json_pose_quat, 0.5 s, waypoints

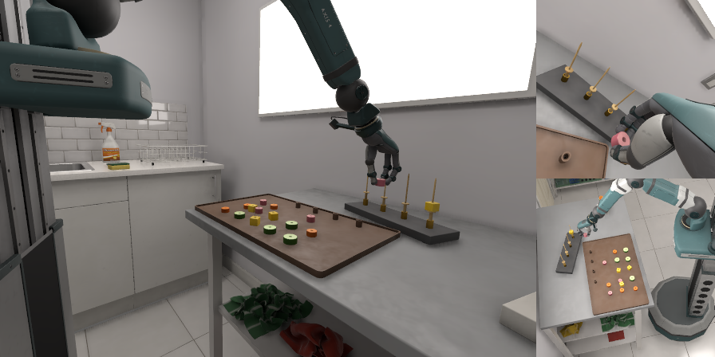R 707 -42 152, 0 0 -100, 100 -9 0, 18, tips 15 31 124, 24 63 125, 6 65 125. Base. Camera 185 -549 257, 37 92 -16, 93 -37 2
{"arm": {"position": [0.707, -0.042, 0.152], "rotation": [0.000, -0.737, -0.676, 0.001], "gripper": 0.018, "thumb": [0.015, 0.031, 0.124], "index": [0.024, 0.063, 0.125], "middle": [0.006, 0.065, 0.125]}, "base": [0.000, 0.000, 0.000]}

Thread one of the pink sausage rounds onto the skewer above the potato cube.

{"arm": {"position": [0.829, -0.111, 0.206], "rotation": [-0.002, -0.762, -0.648, 0.002], "gripper": 0.003, "thumb": [0.015, 0.038, 0.122], "index": [0.023, 0.060, 0.124], "middle": [0.006, 0.062, 0.124]}}
